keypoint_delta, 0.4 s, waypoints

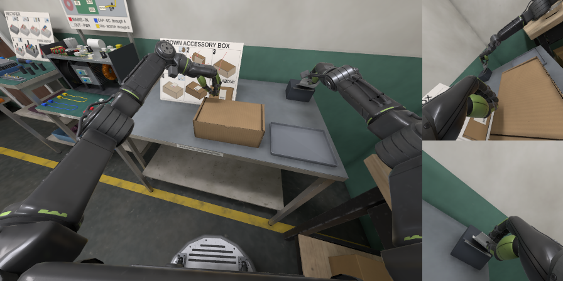R 476 307 663, 17 82 55, 25 -58 78, 0, tips 15 41 124, 23 53 125, 5 51 125, -9 40 61, -21 40 55. L 14 297 538, 37 93 5, -92 37 -14, 0, tips 15 -43 124, 21 -54 126, 4 -51 125, -13 -51 122, -28 -53 109. Base. Camera 441, 0 74 67, 100 0 0

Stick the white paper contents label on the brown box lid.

R475418472493513479495511489t501513495i499492497m500493496r500500497l500501498 L500500500t500496499i500503499m500501500r500499500l500499500 B500500500
